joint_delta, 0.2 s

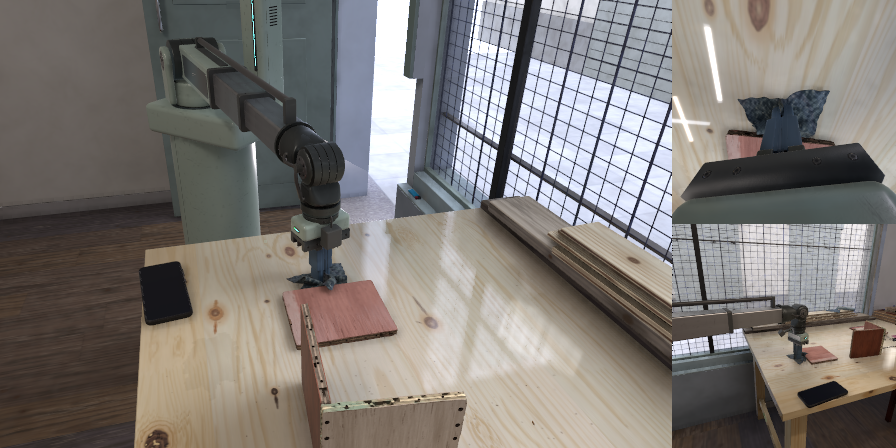R joints -56 89 185 185 0 -90 -6, 539 720 14, 0 0 -100, -88 47 0, 3. Camera 1225 1116 559, -77 -41 -49, -48 88 2

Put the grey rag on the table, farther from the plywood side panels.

R505499494494498502495497
